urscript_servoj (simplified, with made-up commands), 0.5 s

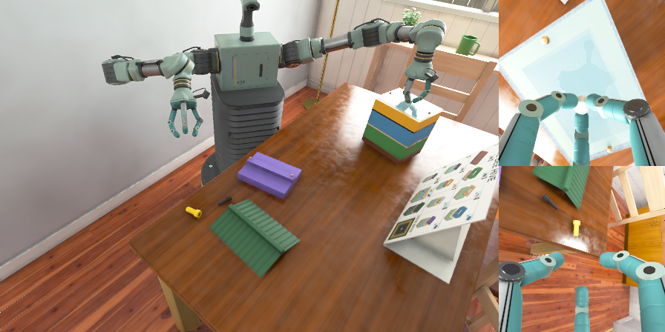R joints 107 70 -85 135 -149 100 -83, 504 -325 202, 76 -7 -64, 28 -87 42, 50, tips 0 -33 146, 28 17 146, -28 17 146. L joints 134 57 -122 61 -118 123 -113, 508 546 237, 11 4 -99, 35 -94 0, 13, tips 0 14 145, 12 -7 145, -13 -8 144. Torso joints 182. Base. Camera 1353 -324 807, -71 19 -68, 24 97 3
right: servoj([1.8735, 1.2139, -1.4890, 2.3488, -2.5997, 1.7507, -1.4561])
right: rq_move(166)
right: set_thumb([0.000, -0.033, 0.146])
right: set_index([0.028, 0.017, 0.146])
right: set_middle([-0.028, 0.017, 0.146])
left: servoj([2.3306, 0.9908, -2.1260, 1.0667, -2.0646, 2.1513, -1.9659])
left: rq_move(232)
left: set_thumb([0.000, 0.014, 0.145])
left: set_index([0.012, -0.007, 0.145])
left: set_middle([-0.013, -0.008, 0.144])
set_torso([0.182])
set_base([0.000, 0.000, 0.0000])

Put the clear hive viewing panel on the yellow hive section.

right: rq_move(165)
right: set_thumb([0.000, -0.033, 0.147])
right: set_index([0.029, 0.017, 0.147])
right: set_middle([-0.029, 0.017, 0.147])
left: servoj([2.3182, 1.0034, -2.1176, 1.0847, -2.0627, 2.1347, -1.9477])
left: rq_move(225)
left: set_thumb([0.000, 0.017, 0.145])
left: set_index([0.015, -0.008, 0.145])
left: set_middle([-0.015, -0.009, 0.145])
set_base([0.000, 0.000, 0.0002])
